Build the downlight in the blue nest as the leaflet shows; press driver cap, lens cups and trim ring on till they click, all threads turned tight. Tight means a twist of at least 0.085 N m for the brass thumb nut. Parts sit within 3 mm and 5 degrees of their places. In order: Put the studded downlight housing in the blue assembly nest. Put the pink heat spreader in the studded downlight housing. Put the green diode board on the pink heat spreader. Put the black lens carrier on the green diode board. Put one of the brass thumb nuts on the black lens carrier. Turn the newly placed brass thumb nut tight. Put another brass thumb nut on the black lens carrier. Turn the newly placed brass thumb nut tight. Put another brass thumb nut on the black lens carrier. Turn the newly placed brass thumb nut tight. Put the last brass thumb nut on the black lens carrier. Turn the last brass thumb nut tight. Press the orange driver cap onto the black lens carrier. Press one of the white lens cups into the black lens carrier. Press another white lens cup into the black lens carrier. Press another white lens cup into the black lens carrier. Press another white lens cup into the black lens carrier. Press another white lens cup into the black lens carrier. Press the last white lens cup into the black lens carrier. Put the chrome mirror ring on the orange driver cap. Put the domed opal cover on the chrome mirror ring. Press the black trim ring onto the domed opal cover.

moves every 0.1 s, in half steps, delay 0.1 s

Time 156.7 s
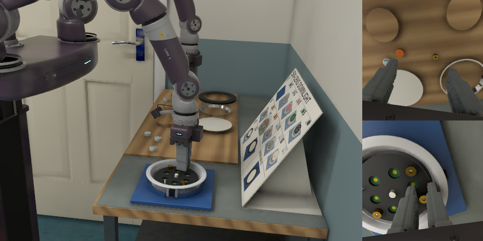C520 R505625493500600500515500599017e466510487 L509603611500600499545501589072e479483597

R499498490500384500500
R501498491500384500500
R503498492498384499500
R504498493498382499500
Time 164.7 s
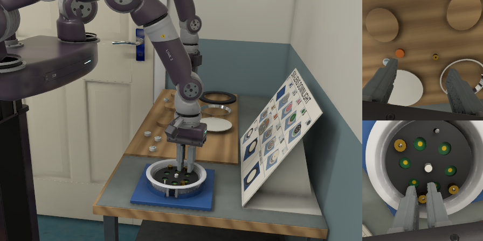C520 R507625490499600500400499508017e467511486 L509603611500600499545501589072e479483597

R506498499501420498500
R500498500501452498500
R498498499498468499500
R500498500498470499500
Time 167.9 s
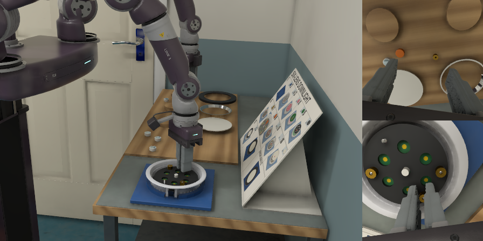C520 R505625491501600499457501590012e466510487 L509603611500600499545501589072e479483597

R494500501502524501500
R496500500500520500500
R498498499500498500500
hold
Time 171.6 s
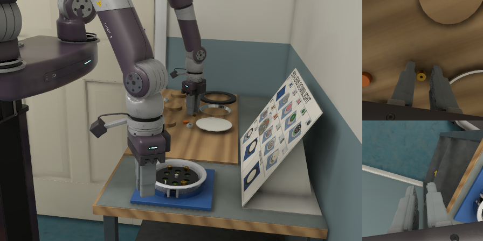C520 R484603425500600500465500594017e449489445 L515632618500600499562501579024e488511604

L498500499
L498498499500500500483
L498498499
hold
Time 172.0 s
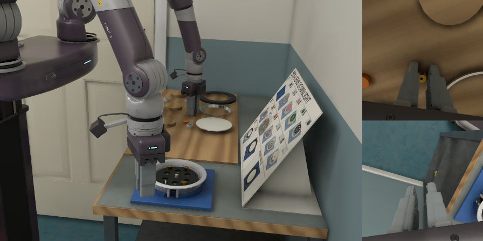C520 R484603425500600500465500594017e449489445 L515632618500600499561501579013e488511604

hold
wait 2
R497498486 L498488499
R495498471 L497478493
R494500464 L493464477
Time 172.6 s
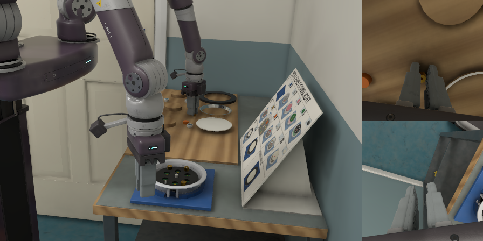C520 R484603423500600500464500593017e448490444 L515630618500600499561501579012e488509604

R492500467 L490456456
R495498478 L486458428500502500500
L483468407
L481480394499504502500
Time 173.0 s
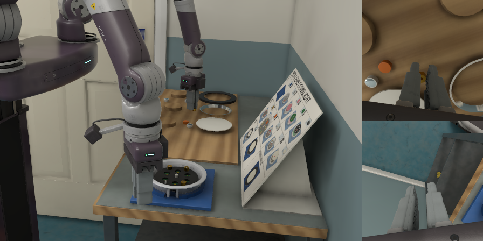C520 R483603417500600500465500594017e448491441 L513622607500600500562500578012e488499594

L480490389497506501500
L479498383
L479500383498504499500
L479498383500506500500
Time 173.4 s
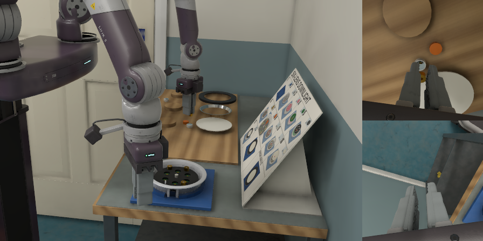C520 R483603417500600500465500594017e448491441 L510621582500600500564500577012e490495577

L479498383499506502500
L479500386497506501500
L480500384497506501500
L479500383
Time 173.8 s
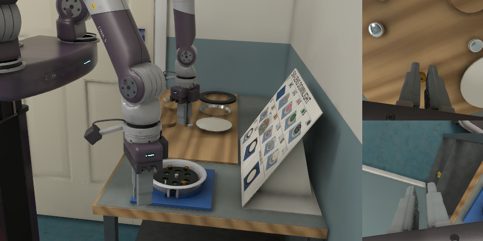C520 R483603417500600500465500594017e448491441 L505621557500600500568500574012e489495557

L480500381498504499500
L480498384498506499500
L480498384499506502500
L480500384497506501500
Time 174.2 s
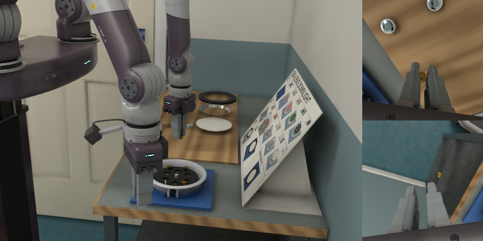C520 R483603417500600500465500594017e448491441 L501621532500600500570500571012e483495537

L480500384497506501500
L480498381497506501500
L480498381
L480500384497504501500
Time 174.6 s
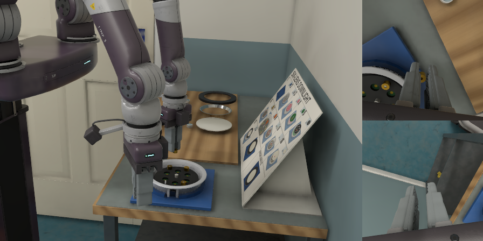C520 R483603417500600500465500594017e448491441 L497621507500600500573500568012e475499521

L481500387497506501500
L480500396497506501500
L483502409
L489502439498502499500
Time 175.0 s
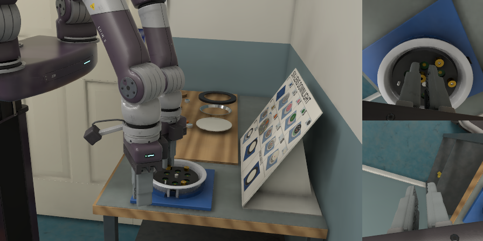C520 R483603417500600500465500594017e448491441 L493621483500600500575500566012e468505510

L493502465498502499500
L495502485
hold
L499498502
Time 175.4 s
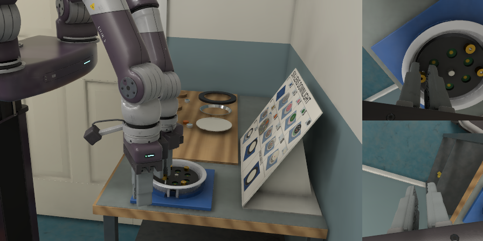C520 R483603417500600500465500594017e448491441 L492622476500600499576500565012e467507508

hold
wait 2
R500498504 L500498504
R499498506 L501500506
hold
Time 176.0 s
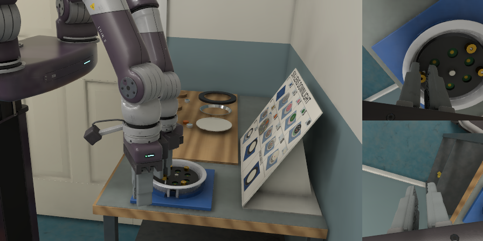C520 R483603417500600500465500594017e448491442 L492622476500600499576500565012e467507508

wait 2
L499498502
L502500504
hold
L501500503
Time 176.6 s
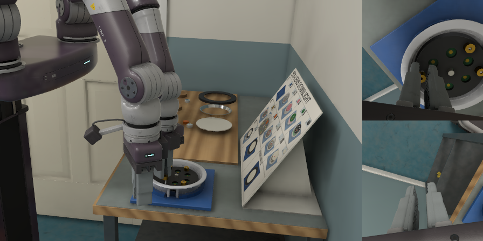C520 R483603417500600500465500594017e448491442 L493622477500600499576500565012e467507508

hold
L499500502
L499504502
L499506502
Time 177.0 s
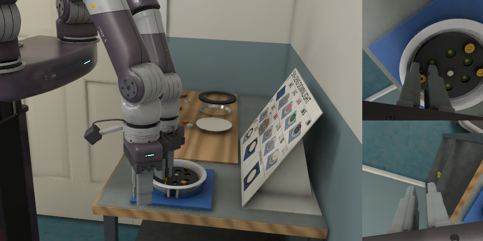C520 R483603417500600500465500594017e448491442 L493623477500600499576500565012e468508508

L499506502
L499506502
L499508502
L499508502
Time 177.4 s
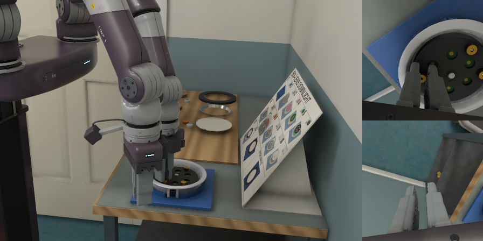C520 R483603417500600500465500594017e448491442 L493625477500600499576500565012e468509508

L499498502
hold
hold
hold
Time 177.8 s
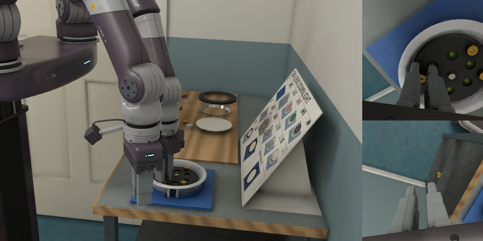C520 R483603417500600500465500594017e448491442 L493625477500600499576500565012e468509508

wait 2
L502498504500544500500
L504498505500586500500
L504500505499600502500
L505500503500600500500
